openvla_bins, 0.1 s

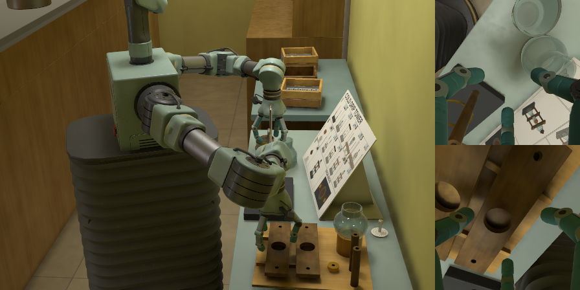R 150 248 1522, 4 91 42, -99 -3 15, 90, tips 0 -53 147, 46 27 147, -46 27 147. L 188 -23 1942, 4 90 43, 40 -41 82, 64, tips 0 40 146, 35 -20 146, -35 -20 146. Base. Camera 933, -4 -91 -42

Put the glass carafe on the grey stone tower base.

128 128 128 128 128 128 164 128 128 128 128 128 128 128 128 128 133 121 130 128 125 127 116 128 128 128 128 128 128 128 128 128 128 128 128
